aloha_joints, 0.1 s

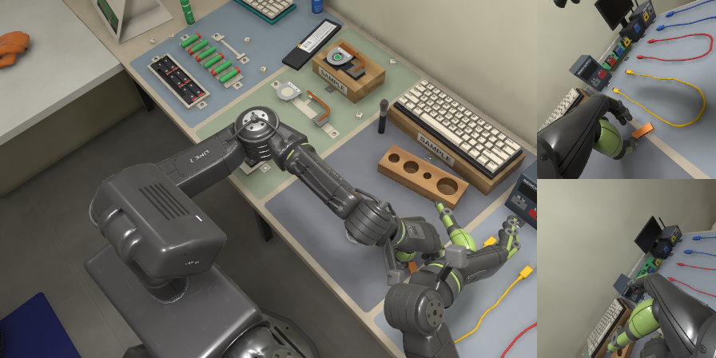R joints 48 59 -4 138 -129 94 -45, 457 -277 285, 76 60 -24, 56 -80 -24, 96, tips 15 -12 123, 21 106 124, 4 106 125, -13 107 122, -28 104 102. L joints 94 -9 -88 86 59 -76 68, 422 -217 56, 0 -1 -100, -85 53 0, 30, tips 15 -24 124, 24 -70 125, 7 -69 125, -10 -40 66, -21 -39 60. Torso joints 281. Base. Camera 3 -397 1067, 29 46 -84, 73 -68 -12
[1.633, -0.162, -1.527, 1.504, 1.038, -1.321, 1.178, 0.31, 0.015, -0.024, 0.124, 0.024, -0.070, 0.125, 0.007, -0.069, 0.125, -0.010, -0.040, 0.066, -0.021, -0.039, 0.060, 0.839, 1.037, -0.062, 2.416, -2.260, 1.635, -0.792, 1.00, 0.015, -0.012, 0.123, 0.021, 0.106, 0.124, 0.004, 0.106, 0.125, -0.013, 0.107, 0.122, -0.028, 0.104, 0.102, 0.281, 0.000, 0.000, 0.000]

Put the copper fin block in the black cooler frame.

[1.626, -0.161, -1.534, 1.508, 1.030, -1.318, 1.183, 0.31, 0.015, -0.024, 0.124, 0.024, -0.070, 0.125, 0.007, -0.069, 0.125, -0.010, -0.040, 0.067, -0.021, -0.039, 0.060, 0.840, 1.037, -0.063, 2.416, -2.260, 1.635, -0.792, 1.00, 0.015, -0.012, 0.123, 0.021, 0.106, 0.124, 0.004, 0.106, 0.125, -0.013, 0.107, 0.122, -0.028, 0.104, 0.102, 0.281, 0.000, 0.000, 0.000]
